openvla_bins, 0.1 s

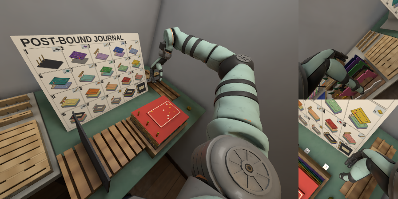R 40 -99 555, 9 99 5, -71 2 71, 26, tips 13 20 105, 18 59 105, 4 59 106. L -416 115 12, -22 69 69, 66 62 -42, 81, tips 13 10 103, 18 -89 104, 3 -90 105. Base. Head -44 32. Camera 413, 22 -69 -69

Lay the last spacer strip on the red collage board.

129 119 140 140 125 134 85 128 128 128 128 128 128 128 128 128 128 128 128 128 128 128 255 128 128 128 128 128 128 128 128 128 128 128 128 128 128
